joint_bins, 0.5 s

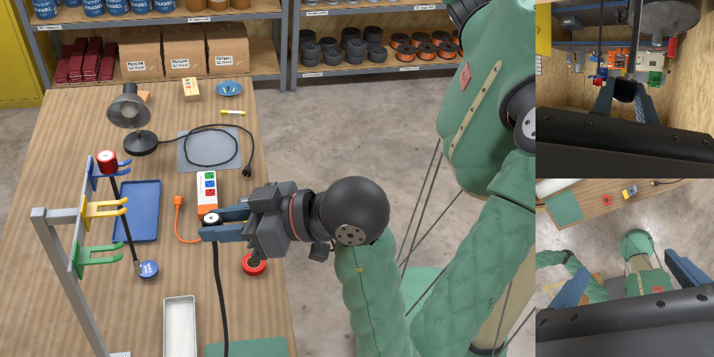R joints 141 22 -95 99 -42 97 -102, 540 65 1573, 0 0 -100, 0 -100 0, 110. L joints 37 34 20 124 53 -97 173, 714 491 1355, 89 -24 -39, 31 94 12, 29. Torso joints 748. Camera 656 984 1938, -3 -71 -71, -100 4 0

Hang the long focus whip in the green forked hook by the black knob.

128 128 128 128 128 128 128 255 157 85 141 100 81 132 107 44 128
